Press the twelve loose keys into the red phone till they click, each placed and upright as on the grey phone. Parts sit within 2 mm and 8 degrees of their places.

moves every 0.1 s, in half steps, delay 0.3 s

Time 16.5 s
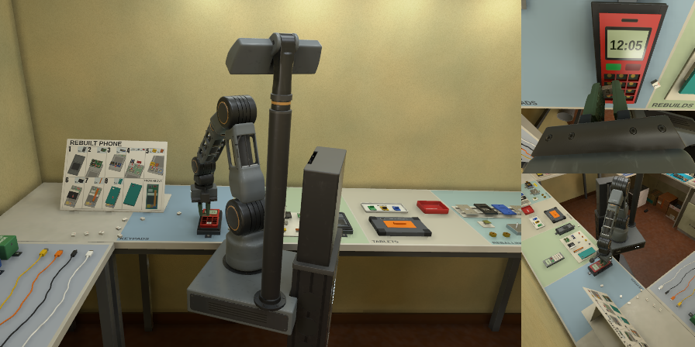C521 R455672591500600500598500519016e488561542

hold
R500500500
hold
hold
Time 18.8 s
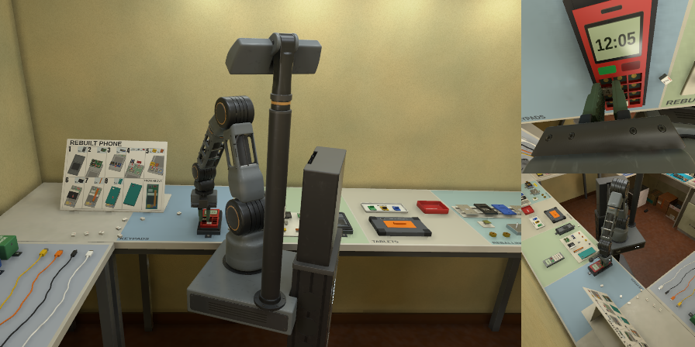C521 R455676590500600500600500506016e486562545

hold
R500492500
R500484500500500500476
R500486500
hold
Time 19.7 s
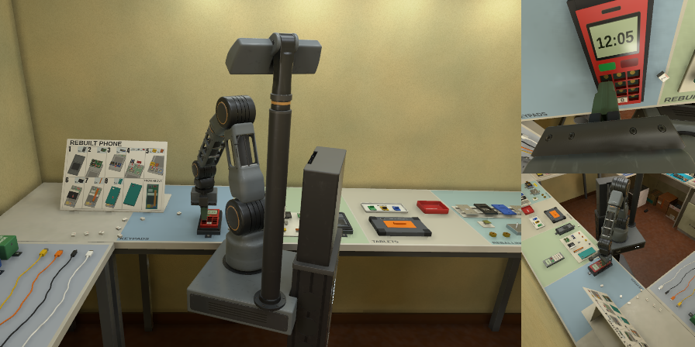C521 R455674590500600500600500506000e487561543

R500514500
R500522500
R500526500
R499526498
hold
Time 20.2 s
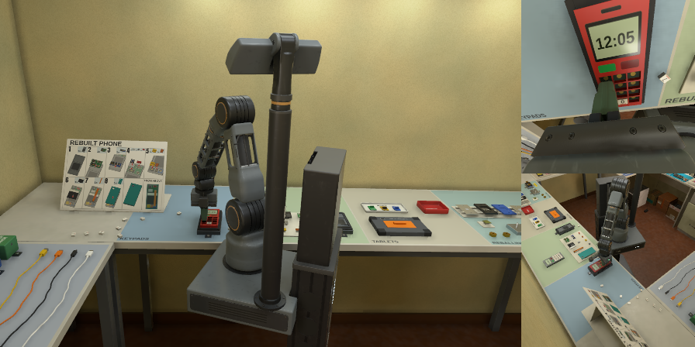C521 R455675590500600500600500506000e487561544

hold
R499514498
R500502500
R497484503499502498500
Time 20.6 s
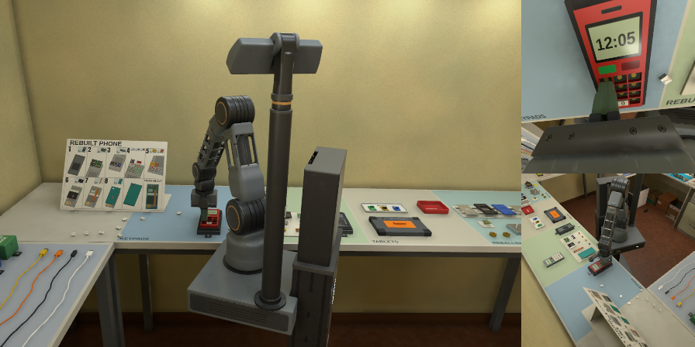C521 R455676590499600501600501506000e486561545

R487468511500508500530
R467470528500516500500
R446488546500526500500
R429500563500532500500
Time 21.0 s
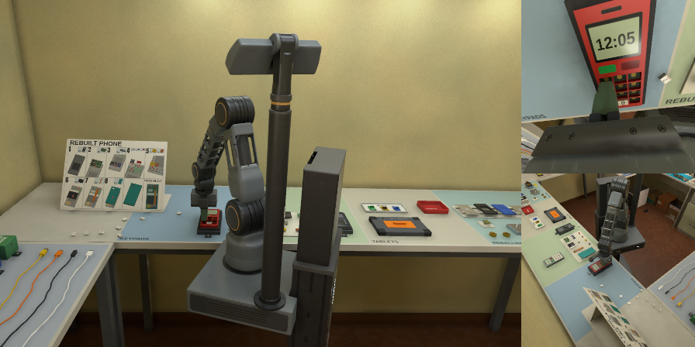C521 R455675590500600500600500505000e487561544

R419500571500534500500
R416500574501534502500
R419502571501534502500
R435508556501530502500
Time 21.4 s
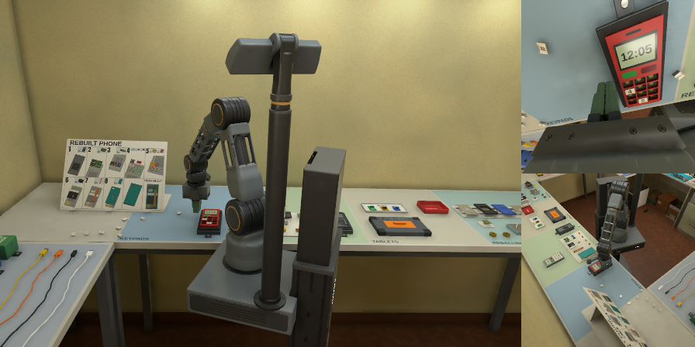C521 R445671599500600500599500488005e482564549

R453514542500524500500
R476512521500516500500
R490504508
hold
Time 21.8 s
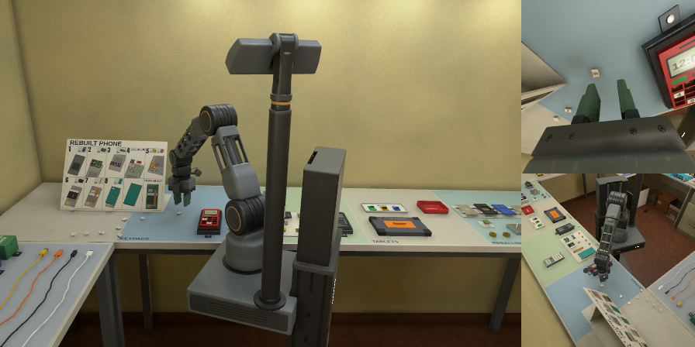C521 R428672613500600500594500465030e472572560

R500500500
hold
hold
hold
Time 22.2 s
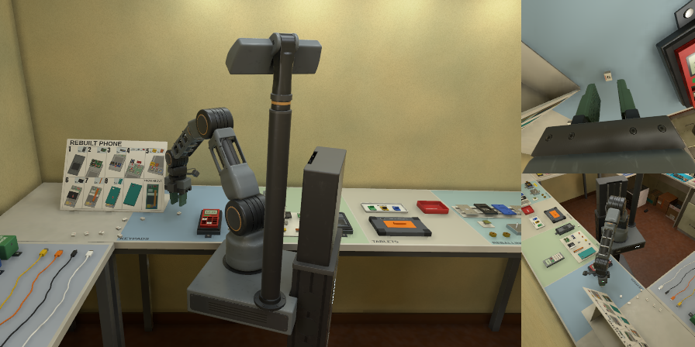C521 R425673615500600500591500458030e469575562

R500512500500498500490
R499524498500496500500
R499536498500496500500
R499538498501496502500
R500534500
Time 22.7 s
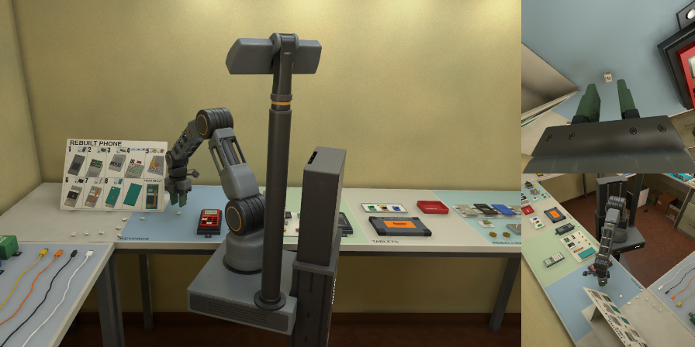C521 R425674615500600500591500459030e469575563

R500524500
R500514500
R500506500
R500502500
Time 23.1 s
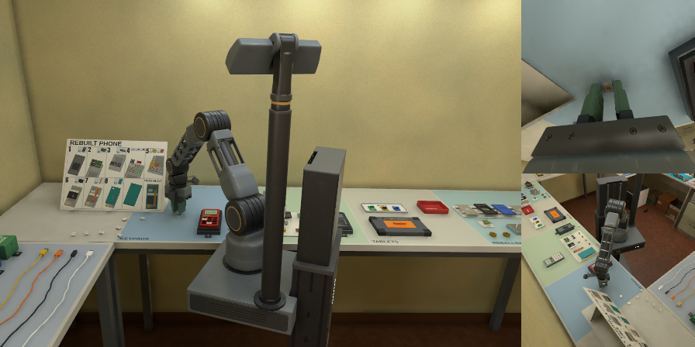C521 R425682615500600500592500461020e467578565

R500500500500500500480
hold
hold
hold
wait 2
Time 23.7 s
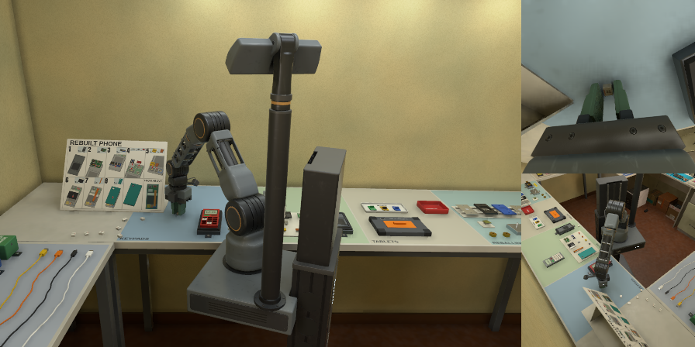C521 R425683615499600500592501461020e467578566

hold
hold
R500488500
R500474500
R502450499500498500500
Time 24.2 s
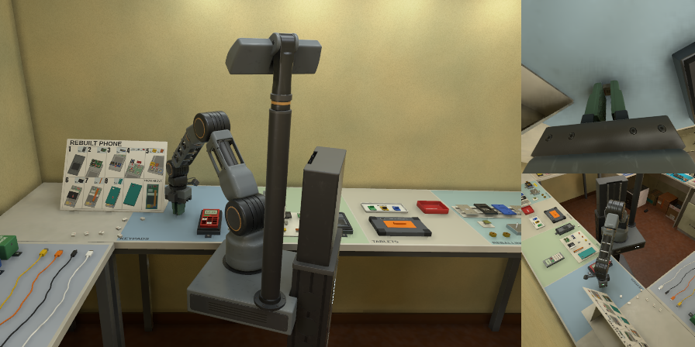C521 R425683615499600500592501461012e467578566

R505434496499490498500
R516442486500468500500
R533466472500442500500
R553488456500420500500
